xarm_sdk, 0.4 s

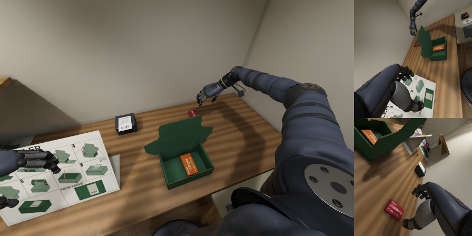R 582 -485 184, 33 -2 -94, 15 99 3, 72, tips 15 3 124, 21 90 126, 4 90 125, -13 91 122, -27 92 108. L 374 214 336, 2 -4 -100, -50 86 -5, 72, tips 15 -3 124, 21 -90 126, 4 -91 125, -13 -91 122, -28 -93 108. Base. Head -28 45. Camera 122 -38 665, 62 -33 -71, -47 -88 0
right.set_servo_cartesian([582.4, -484.8, 183.6, 178.0, 19.4, 170.9])
right.set_gripper_position(639)
right.move_thumb(15.1, 3.2, 124.3)
right.move_index(21.3, 90.3, 125.8)
right.move_middle(4.4, 90.5, 124.9)
right.move_ring(-12.7, 91.2, 121.7)
right.move_little(-27.4, 92.3, 108.1)
left.set_servo_cartesian([373.9, 214.2, 335.9, -177.1, -0.1, -149.9])
left.set_gripper_position(642)
left.move_thumb(14.7, -3.0, 124.2)
left.move_index(21.0, -90.2, 125.5)
left.move_middle(3.8, -90.8, 125.4)
left.move_ring(-12.7, -91.2, 121.8)
left.move_little(-27.9, -92.8, 107.9)
base.move(0.0, 0.0, 0.0)
head.move(-27.9, 45.1)

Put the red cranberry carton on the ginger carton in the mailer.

right.set_servo_cartesian([610.6, -469.0, 187.6, 178.4, 20.9, 170.9])
right.set_gripper_position(643)
right.move_thumb(14.2, 2.6, 124.3)
right.move_index(21.2, 90.5, 125.8)
right.move_ring(-12.7, 91.6, 121.5)
right.move_little(-27.3, 92.3, 108.3)
left.set_servo_cartesian([374.0, 214.3, 336.0, -177.1, -0.2, -149.9])
left.set_gripper_position(646)
left.move_thumb(14.8, -2.6, 124.9)
left.move_index(21.2, -89.7, 125.7)
left.move_middle(3.8, -90.9, 125.4)
left.move_ring(-12.7, -91.4, 121.8)
left.move_little(-27.9, -92.9, 108.3)
base.move(0.1, 0.0, 0.0)
